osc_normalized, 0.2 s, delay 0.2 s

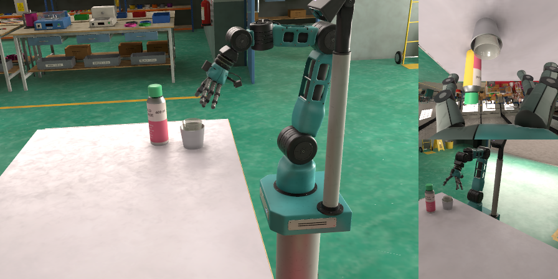R 360 54 168, 57 9 -82, -16 99 0, 101, tips 0 -59 122, 19 85 109, 0 56 123, -19 79 114. Camera 401 1484 623, -4 -92 -39, -100 6 -4

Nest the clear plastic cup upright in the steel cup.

[0.000, 0.000, 0.000, 0.000, 0.000, 0.000, -0.87, 0.000, 0.000, 0.000, 0.000, 0.000, 0.000, 0.000, 0.000, 0.000, 0.000, 0.000, 0.000]
